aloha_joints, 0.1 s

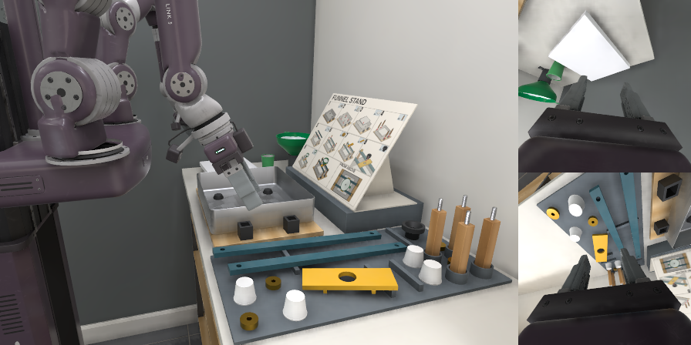R joints 14 5 25 147 -2 -25 1, 332 -253 189, 46 -10 -88, 23 97 0, 56. L joints 45 10 36 128 1 -29 0, 312 447 169, 40 42 -82, -72 69 0, 62. Torso joints 773. Base. Camera 192 -804 406, 26 92 -30, 96 -27 -1
[0.790, 0.174, 0.630, 2.226, 0.023, -0.506, -0.007, 0.66, 0.246, 0.093, 0.435, 2.560, -0.029, -0.441, 0.016, 0.60, 0.773, 0.000, 0.000, 0.000]

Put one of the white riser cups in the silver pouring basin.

[0.790, 0.169, 0.626, 2.230, 0.024, -0.500, -0.008, 0.66, 0.261, 0.106, 0.436, 2.553, -0.032, -0.429, 0.016, 0.60, 0.771, 0.000, 0.000, 0.000]
